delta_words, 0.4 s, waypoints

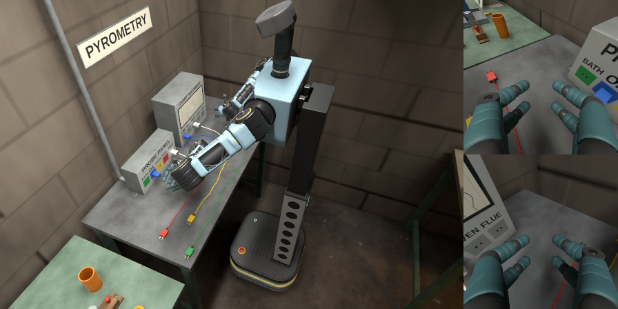R -59 1028 1405, -21 59 78, 97 1 25, 32, tips 19 -24 131, 19 24 131, -19 25 131, -19 -24 131. L -290 1029 864, -70 59 -40, -51 -1 86, 33, tips 19 25 131, 19 -24 131, -19 -25 131, -19 24 131. Base. Camera 1988, -1 70 71, 100 1 0

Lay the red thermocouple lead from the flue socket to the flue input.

R right 67 down 17 away 41 cw 27i500500500m500500500r500500500 L left 9 down 18 near 137 ccw 28 tipright 1 close 1i500500500m500499500r500500500 B500500500
